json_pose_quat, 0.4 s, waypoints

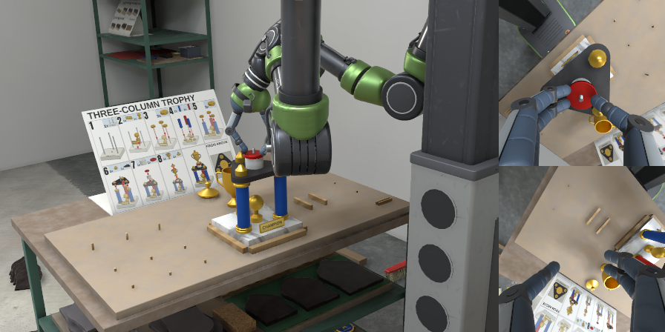R 563 -146 245, 0 0 -100, -70 71 0, 65, tips 0 -42 145, 12 41 146, -12 40 146. L 436 76 229, -2 0 -100, 71 71 -1, 28, tips 0 21 143, 12 -25 146, -12 -24 146. Base. Camera -659 840 638, 78 -54 -32, -58 -82 -4
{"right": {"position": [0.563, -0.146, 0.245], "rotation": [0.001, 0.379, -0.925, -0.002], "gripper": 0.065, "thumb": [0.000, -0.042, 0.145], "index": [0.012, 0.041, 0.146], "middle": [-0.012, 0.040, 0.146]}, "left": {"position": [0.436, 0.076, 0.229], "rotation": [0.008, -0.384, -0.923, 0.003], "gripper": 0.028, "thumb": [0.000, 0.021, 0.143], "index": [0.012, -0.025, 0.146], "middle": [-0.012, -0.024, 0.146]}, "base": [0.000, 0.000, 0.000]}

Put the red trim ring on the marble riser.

{"right": {"thumb": [0.000, -0.041, 0.145], "middle": [-0.012, 0.041, 0.146]}, "left": {"position": [0.435, 0.076, 0.229], "gripper": 0.057, "thumb": [0.000, 0.039, 0.145], "index": [0.012, -0.035, 0.147], "middle": [-0.012, -0.036, 0.146]}}
